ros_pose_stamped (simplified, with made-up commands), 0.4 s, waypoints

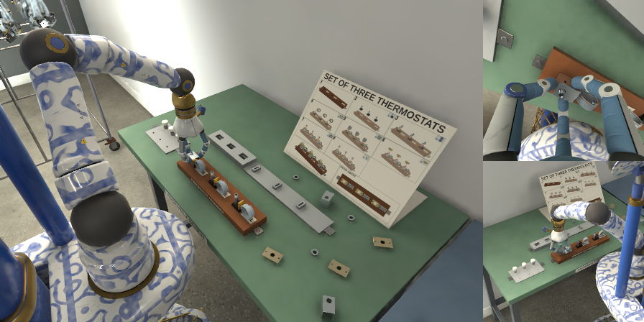R 337 299 908, -1 -3 -100, 18 -98 3, 27, tips 0 -20 146, 19 11 146, -20 11 146. Base. Camera 124 -490 1559, 34 68 -65, 89 -46 -2
pose: {position: {x: 0.3371, y: 0.2992, z: 0.9081}, orientation: {x: 0.996, y: 0.089, z: -0.006, w: 0.016}}
gripper: {position: 0.0275}
thumb: {thumb_x: 0.0000, thumb_y: -0.0203, thumb_z: 0.1457}
index: {index_x: 0.0190, index_y: 0.0112, index_z: 0.1464}
middle: {middle_x: -0.0200, middle_y: 0.0112, middle_z: 0.1464}
base: {forward: 0.0000, left: 0.0000, turn_left: 0.000}

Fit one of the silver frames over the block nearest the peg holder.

pose: {position: {x: 0.3370, y: 0.2992, z: 0.9076}, orientation: {x: 0.996, y: 0.089, z: -0.006, w: 0.016}}
gripper: {position: 0.0386}
thumb: {thumb_x: 0.0000, thumb_y: -0.0267, thumb_z: 0.1457}
index: {index_x: 0.0233, index_y: 0.0145, index_z: 0.1463}
middle: {middle_x: -0.0243, middle_y: 0.0144, middle_z: 0.1463}
base: {forward: 0.0000, left: -0.0001, turn_left: 0.000}
